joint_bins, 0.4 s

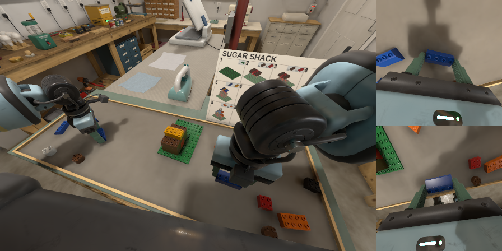R joints 130 27 -90 132 -77 86 115, 313 -70 122, 0 0 -100, -18 -98 0, 63. L joints 117 77 -98 110 -92 84 -14, 436 431 26, 0 0 -100, -73 -68 0, 68. Torso joints 417. Base. Head 10 49. Camera 185 13 441, 65 11 -75, 17 -99 0

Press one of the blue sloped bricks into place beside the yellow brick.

128 128 128 128 128 128 128 122 129 128 130 129 129 131 128 122 128 128 128 128 128 128
